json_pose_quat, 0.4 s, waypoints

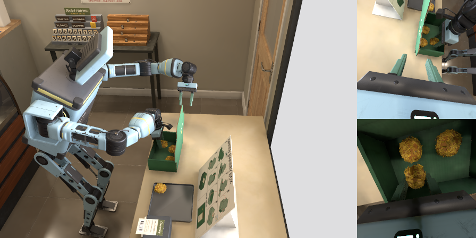R 527 27 55, 16 2 -99, 5 -100 -1, 47. L 641 202 224, 0 -65 -76, -100 0 0, 50. Base. Camera 895 -1256 1259, -16 77 -61, 98 18 -2
{"right": {"position": [0.527, 0.027, 0.055], "rotation": [0.008, -0.996, -0.023, -0.082], "gripper": 0.047}, "left": {"position": [0.641, 0.202, 0.224], "rotation": [0.242, 0.666, -0.662, 0.244], "gripper": 0.050}, "base": [0.000, 0.000, 0.000]}

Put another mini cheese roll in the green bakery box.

{"right": {"position": [0.527, 0.027, 0.021], "rotation": [0.010, -0.996, -0.017, -0.090], "gripper": 0.064}}
